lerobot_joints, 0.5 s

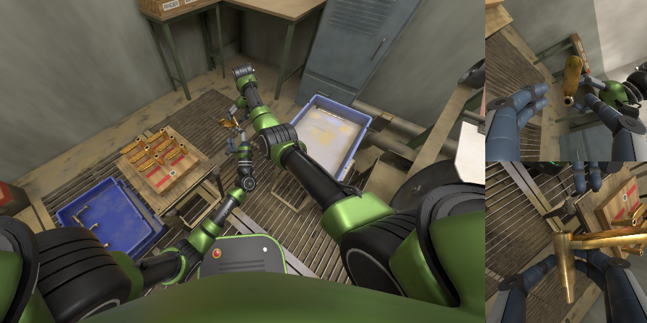R joints -14 61 41 -11 -105 -95, 719 -10 682, -20 46 -87, -20 84 49, 21, tips 0 -21 145, 12 17 146, -12 17 146. L joints -41 2 95 -127 -41 -100, 609 0 703, 95 31 -9, 23 -47 85, 51, tips 0 35 146, 12 -34 146, -12 -34 147. Torso joints 292. Base. Head -4 58. Camera 103 -5 1283, 53 -4 -85, -7 -100 0
{"right_j1.pos": -14.2, "right_j2.pos": 60.5, "right_j3.pos": 40.7, "right_j4.pos": -10.8, "right_j5.pos": -104.9, "right_j6.pos": -94.8, "right_grip.pos": 17, "right_thumb_x.pos": 0.0, "right_thumb_y.pos": -20.5, "right_thumb_z.pos": 145.4, "right_index_x.pos": 11.5, "right_index_y.pos": 17.4, "right_index_z.pos": 145.9, "right_middle_x.pos": -11.5, "right_middle_y.pos": 17.4, "right_middle_z.pos": 146.2, "left_j1.pos": -40.6, "left_j2.pos": 1.7, "left_j3.pos": 95.3, "left_j4.pos": -126.9, "left_j5.pos": -40.6, "left_j6.pos": -100.5, "left_grip.pos": 41, "left_thumb_x.pos": 0.0, "left_thumb_y.pos": 34.7, "left_thumb_z.pos": 145.7, "left_index_x.pos": 11.5, "left_index_y.pos": -33.7, "left_index_z.pos": 146.4, "left_middle_x.pos": -11.5, "left_middle_y.pos": -33.7, "left_middle_z.pos": 147.1, "t1.pos": 292.2, "forward.pos": 0.0, "left.pos": 0.0, "turn_left.pos": 0.0, "pan.pos": -4.0, "tilt.pos": 58.0}

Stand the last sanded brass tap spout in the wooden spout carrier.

{"right_j1.pos": -15.3, "right_j2.pos": 61.7, "right_j3.pos": 38.0, "right_j4.pos": -10.8, "right_j5.pos": -104.6, "right_j6.pos": -97.0, "right_grip.pos": 5, "right_thumb_x.pos": 0.0, "right_thumb_y.pos": -1.4, "right_thumb_z.pos": 137.9, "right_index_x.pos": 11.5, "right_index_y.pos": 2.5, "right_index_z.pos": 140.0, "right_middle_x.pos": -11.5, "right_middle_y.pos": 4.5, "right_middle_z.pos": 141.6, "left_j1.pos": -40.7, "left_j2.pos": 1.7, "left_j3.pos": 95.3, "left_j4.pos": -126.9, "left_j5.pos": -40.6, "left_j6.pos": -100.5, "left_grip.pos": 41, "left_thumb_x.pos": 0.0, "left_thumb_y.pos": 34.6, "left_thumb_z.pos": 145.6, "left_index_x.pos": 11.5, "left_index_y.pos": -34.0, "left_index_z.pos": 146.4, "left_middle_x.pos": -11.5, "left_middle_y.pos": -33.8, "left_middle_z.pos": 147.1, "t1.pos": 292.3, "forward.pos": 0.1, "left.pos": -0.1, "turn_left.pos": 0.0, "pan.pos": -4.1, "tilt.pos": 58.0}
